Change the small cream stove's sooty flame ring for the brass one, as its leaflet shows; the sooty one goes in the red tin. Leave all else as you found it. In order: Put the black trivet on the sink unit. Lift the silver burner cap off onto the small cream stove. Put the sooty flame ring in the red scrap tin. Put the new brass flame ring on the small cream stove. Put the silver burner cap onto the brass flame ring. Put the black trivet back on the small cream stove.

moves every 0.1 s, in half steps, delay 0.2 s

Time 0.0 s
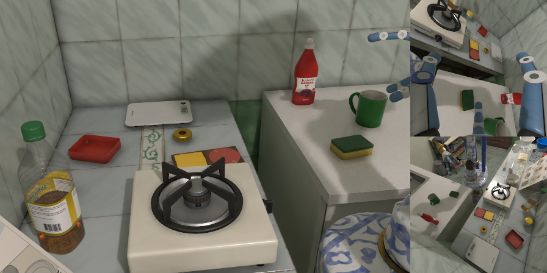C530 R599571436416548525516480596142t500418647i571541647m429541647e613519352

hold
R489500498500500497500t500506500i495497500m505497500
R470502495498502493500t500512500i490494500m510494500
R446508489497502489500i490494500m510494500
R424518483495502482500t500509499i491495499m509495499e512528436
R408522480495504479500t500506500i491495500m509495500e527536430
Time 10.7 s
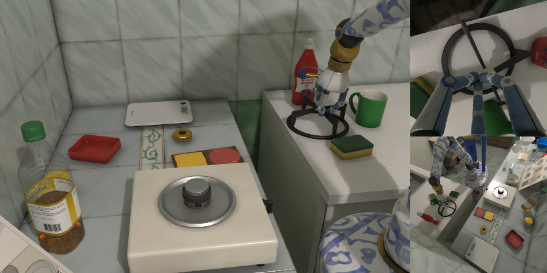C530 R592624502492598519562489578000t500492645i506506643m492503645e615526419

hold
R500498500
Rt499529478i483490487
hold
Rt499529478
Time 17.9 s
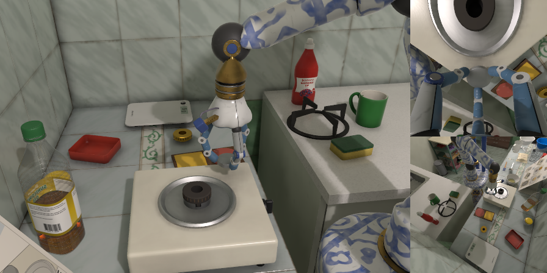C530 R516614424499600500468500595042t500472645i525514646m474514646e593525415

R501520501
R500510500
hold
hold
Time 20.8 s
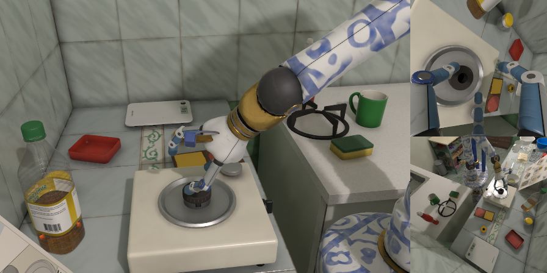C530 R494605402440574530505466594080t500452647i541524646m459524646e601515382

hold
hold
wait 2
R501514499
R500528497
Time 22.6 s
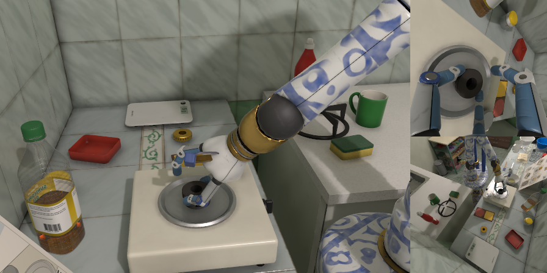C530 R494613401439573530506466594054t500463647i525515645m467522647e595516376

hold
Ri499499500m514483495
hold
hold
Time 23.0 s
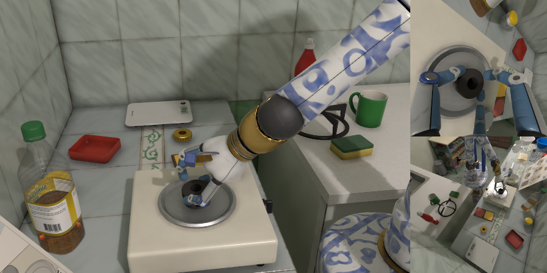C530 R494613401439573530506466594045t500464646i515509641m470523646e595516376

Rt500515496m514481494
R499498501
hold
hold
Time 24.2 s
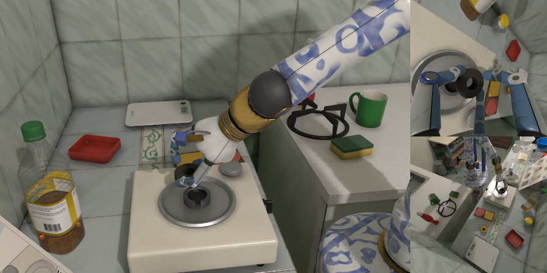C530 R488604409440573531507466594046t500464646i515509642m469522646e594516376

R424518585502506504500e404528497
R426522587502504504500e408532520
R430524585502504504500e412536526
R430526582502506504500e412544524
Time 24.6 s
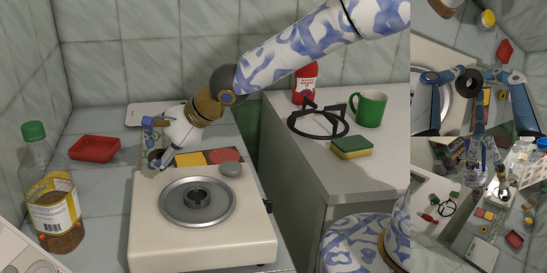C530 R471607426440572535512465593046t500464647i515509642m468521646e573522374

R431526581502506504500e415550523
R430526582503504505500e418556529
R430526582503504505500e423562533
R430526582502506504500e423572533
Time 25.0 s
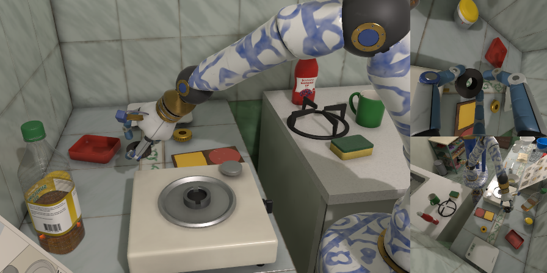C530 R456612444440570538516464592046t500464647i515509642m468521646e555533379

R430526582502506504500e424582529
R428524584502506504500e425596530
R428524584503506505500e429608538
R430526582503506505500e439620547
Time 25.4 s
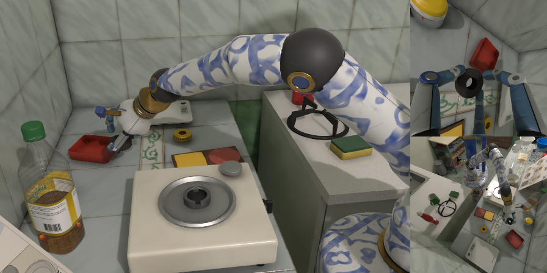C530 R441617463440569541521464591046t500464647i515509642m468521647e537551386

R435524576503504505500e456618565
R451522558502504504500e479596569
R468516539m513480494
R484508521
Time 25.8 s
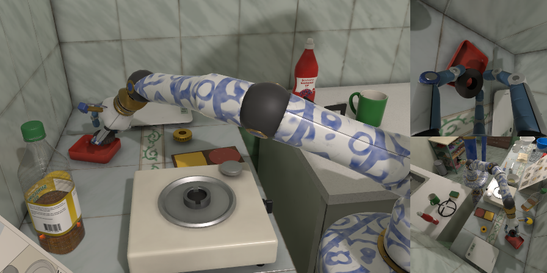C530 R428623478441567544525463590046t500464647i515509642m468521647e528575399

R494504510
hold
R499498501501500501500
hold
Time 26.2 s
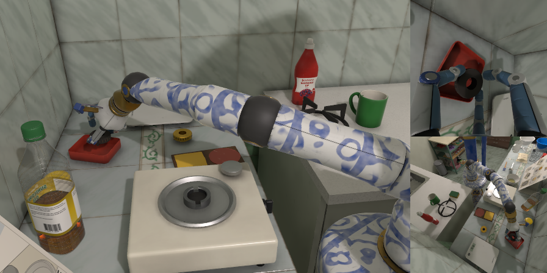C530 R425624481440567545525463589046t500464647i515509642m467521647e528581404

hold
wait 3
R503500500
hold
hold
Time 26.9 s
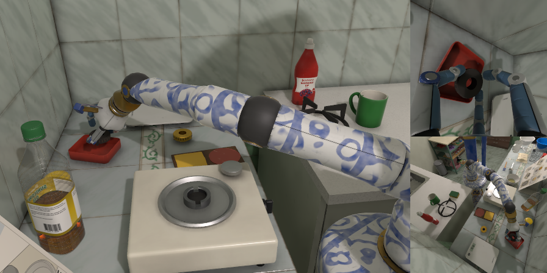C530 R425624481440566545525462589046t500464647i515509642m467520647e528581403

hold
R500510497500506500500
R500520494500510500500t500512497m513489496
R500524494500508500500t500504499m504495499
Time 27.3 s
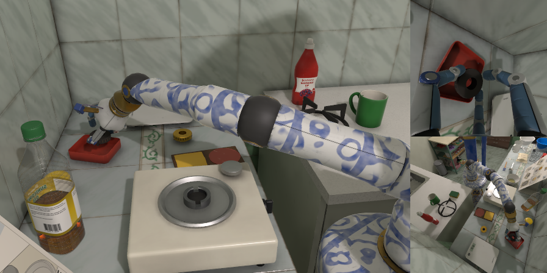C530 R425625481441566546527463589046t500464647i515509642m467520647e528581403

R501522499t500499500m499500500
Rt500498500i501501500
Rt500498500i502501500m498500500
R501500499t500498500i504502501m498501500
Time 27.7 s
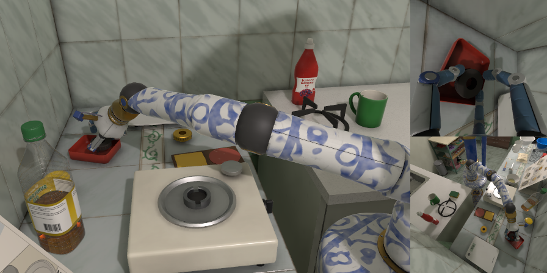C530 R425630480442566548530463588049t500462647i516509642m465522647e527584401

Rt500496500i514508503m497501500
Rt500498500i516509504m498500500
Ri515509504m500499500
R503498500m501499500
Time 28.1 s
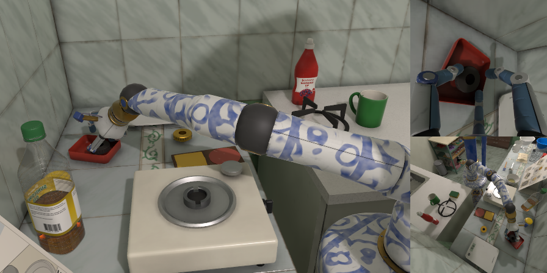C530 R425630480442566548530463588062t500459647i529516645m463522647e527583401

R508484497i505503501
R515468492t500498500i504503501m499500500
R527458484t500493500i507504500m495503500
R542462483499502499500
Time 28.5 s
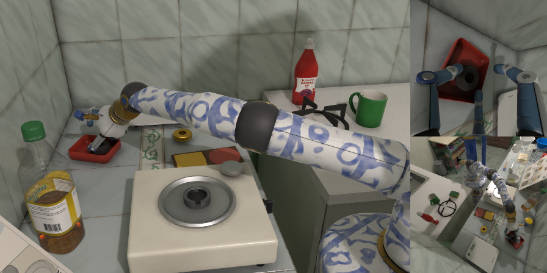C530 R427626479442566548530463588067t500458647i535520647m464521647e527579398

R563474508496512496500
R580486539493522493500
R587494556491528492500i501501500
R590498556490530491500
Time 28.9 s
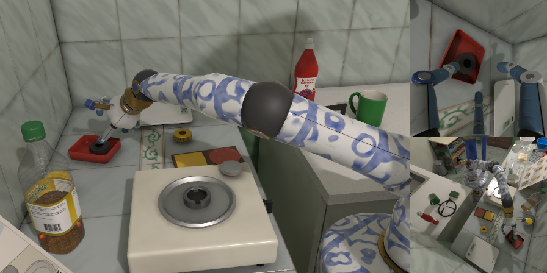C530 R440621481447568550536464586079t500452647i541523646m459524647e529568391

R590498556491528492500
R590500558492528491500
R588504557492528491500
R578512551491526492500
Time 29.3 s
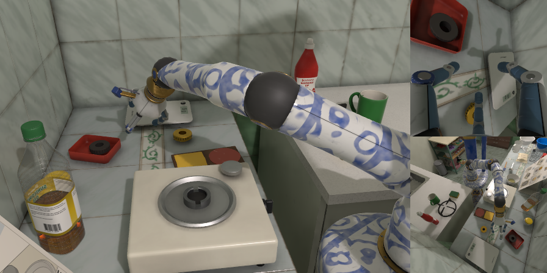C530 R460620493462574555552468579080t500452647i541524647m459524647e531565393

R557518538493520493500
R535520523496512496500e501504514
R518516510
R507506504
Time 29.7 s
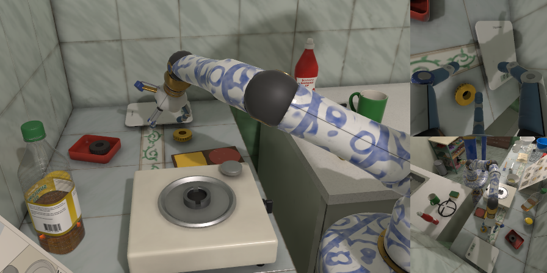C530 R473624501473579556561470573080t500452647i541524647m459524647e531566397

R503502500501502499500
hold
hold
hold
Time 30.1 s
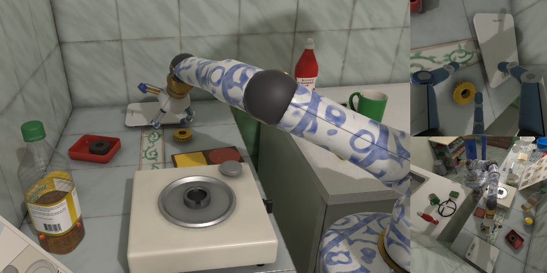C530 R474625502474579556562469572080t500452647i541524647m459524647e531566396

hold
R517504499500506500500
R533508500500510500500
R540514498500512500500
R538522496500514500500
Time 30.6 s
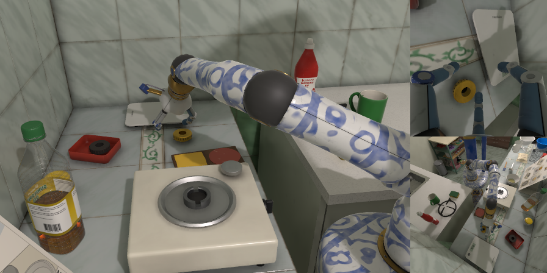C530 R477626501476578557565469570080t500452647i541524647m459524647e531565395

R524528497
R511530499499504499500t500503500i498498500m502498500
R503524503t500508500i493496500m507496500
R500518500t500512500i490494500m510494500
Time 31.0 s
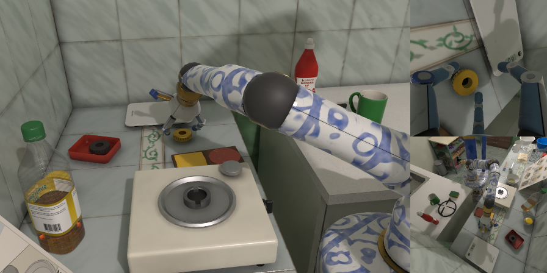C530 R483632501479579558569470566079t500452647i541524647m459524647e530566392

Rt500512500i490494500m511494500
R500502500t500512500i490494500m499500500
Rt500502499i498499499m503497498
Rt500506498i494497498m510491497
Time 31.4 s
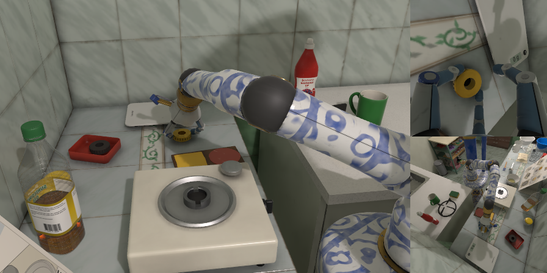C530 R483634501480579558569469565060t500462647i530518647m466522648e530567393

Rt500509497i490494496m519486494
Rt500513496i487493495m519487494
Rt500516496i489493496m518486494
Rm515484495
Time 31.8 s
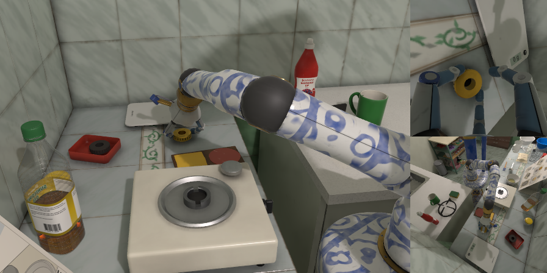C530 R483634501480579558569469565050t500463647i521512643m470522646e530567393

Rt500516496m513482495
Ri499500500m512481495
R500496500
R500486500
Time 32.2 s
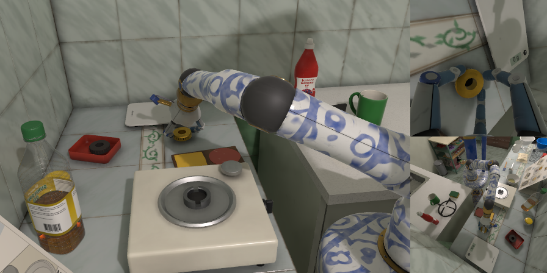C530 R483634501480579558569469565044t500464647i515508641m471524646e530567393

R501472496500498500500m512480494
R504468474500490500500
R508470449500478500500
R510470426500468500500
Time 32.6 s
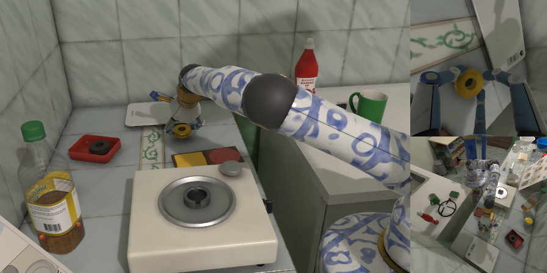C530 R483630499478579558567469568045t500464647i515509641m470523646e531563391

R512468417500464500500m512479494
R512468414500464500500e568408478
R512470414499462499500
R512468414499460499500
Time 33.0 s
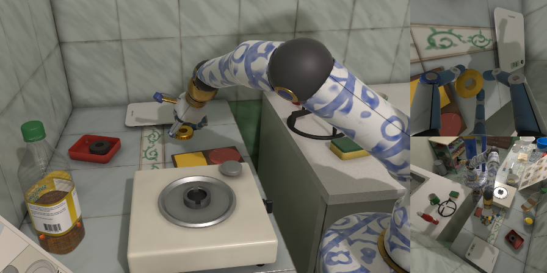C530 R485623482464578551548469582045t500463647i515509641m469522647e543544383

R512468414499460499500e570440485
R511470416499462499500e558454477
R511470416499462499500e557460478
R511470416497462500500
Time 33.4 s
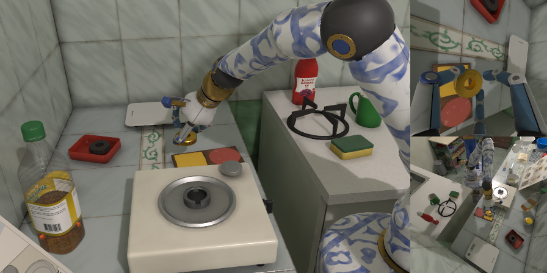C530 R487617463451578539522468592045t500463647i515509641m469521647e558530380

R512468417497462500500e562466488
R511470419499462499500e557472487
R511470416499462499500e559474494
R511470419499462499500e562476502
